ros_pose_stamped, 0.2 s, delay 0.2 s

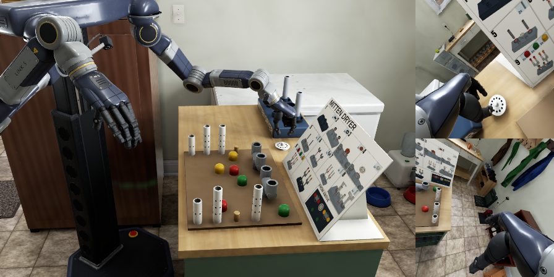R 464 -362 370, 0 0 -100, 100 0 0, 96, tips 15 -12 123, 21 106 124, 4 106 125, -13 107 122, -28 104 102. L 602 397 72, 0 0 -100, -90 -44 0, 14, tips 15 -26 124, 15 -67 126, 6 -44 74, -10 -41 66, -21 -39 59. Base. Camera 1016 -884 756, -45 75 -48, 86 52 1
right_pose: {position: {x: 0.4643, y: -0.3618, z: 0.3702}, orientation: {x: -0.707, y: -0.707, z: 0.001, w: 0.001}}
right_gripper: {position: 0.0960}
right_thumb: {thumb_x: 0.0150, thumb_y: -0.0120, thumb_z: 0.1231}
right_index: {index_x: 0.0211, index_y: 0.1057, index_z: 0.1242}
right_middle: {middle_x: 0.0040, middle_y: 0.1063, middle_z: 0.1253}
right_ring: {ring_x: -0.0125, ring_y: 0.1067, ring_z: 0.1216}
right_little: {little_x: -0.0281, little_y: 0.1044, little_z: 0.1022}
left_pose: {position: {x: 0.6018, y: 0.3966, z: 0.0717}, orientation: {x: -0.849, y: 0.529, z: -0.001, w: 0.000}}
left_gripper: {position: 0.0140}
left_thumb: {thumb_x: 0.0151, thumb_y: -0.0263, thumb_z: 0.1242}
left_index: {index_x: 0.0153, index_y: -0.0669, index_z: 0.1255}
left_middle: {middle_x: 0.0063, middle_y: -0.0438, middle_z: 0.0740}
left_ring: {ring_x: -0.0095, ring_y: -0.0406, ring_z: 0.0656}
left_little: {little_x: -0.0210, little_y: -0.0394, little_z: 0.0595}
base: {forward: 0.0000, left: 0.0000, turn_left: 0.000}

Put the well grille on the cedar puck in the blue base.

right_pose: {position: {x: 0.4642, y: -0.3618, z: 0.3703}, orientation: {x: -0.707, y: -0.707, z: 0.000, w: 0.001}}
left_pose: {position: {x: 0.6018, y: 0.3968, z: 0.0543}, orientation: {x: -0.849, y: 0.529, z: -0.001, w: 0.000}}
left_gripper: {position: 0.0048}
left_thumb: {thumb_x: 0.0161, thumb_y: -0.0343, thumb_z: 0.1222}
left_index: {index_x: 0.0163, index_y: -0.0578, index_z: 0.1235}
left_middle: {middle_x: 0.0063, middle_y: -0.0437, middle_z: 0.0720}
left_ring: {ring_x: -0.0095, ring_y: -0.0406, ring_z: 0.0646}
left_little: {little_x: -0.0210, little_y: -0.0394, little_z: 0.0585}
base: {forward: 0.0000, left: -0.0003, turn_left: 0.000}
